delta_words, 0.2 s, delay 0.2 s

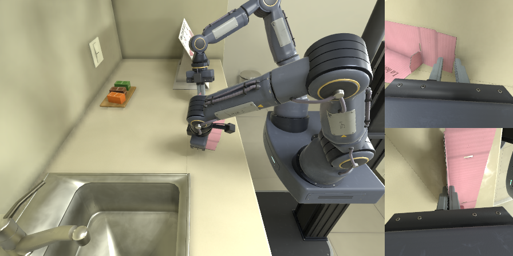R 41 487 851, 8 95 -29, 95 -16 -26, 1. L 35 524 604, 6 89 46, -25 46 -85, 24. Base. Camera 555, 0 61 80, 100 0 0

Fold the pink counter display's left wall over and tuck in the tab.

R right 1 up 4 away 3 tipnear 3 tipleft 1 close 1 L left 6 down 2 near 36 tipaway 11 cw 1 tipright 7 B500500500
